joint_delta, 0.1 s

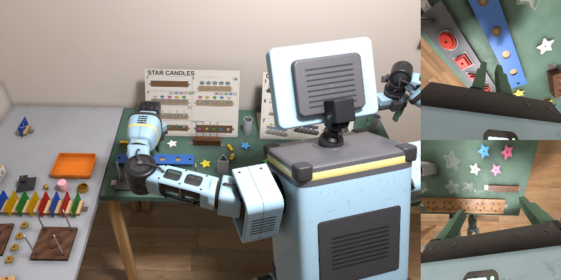R joints 137 80 -79 126 -70 111 -130, 351 -378 253, -1 0 -100, 0 -100 0, 110. L joints 118 65 -89 83 90 -91 53, 537 477 105, 0 0 -100, 58 -82 0, 19. Torso joints 381. Base. Camera -543 535 1164, 70 -19 -68, -24 -97 1

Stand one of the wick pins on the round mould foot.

R501500501499501501500500 L516431505479504481574500 B500500500
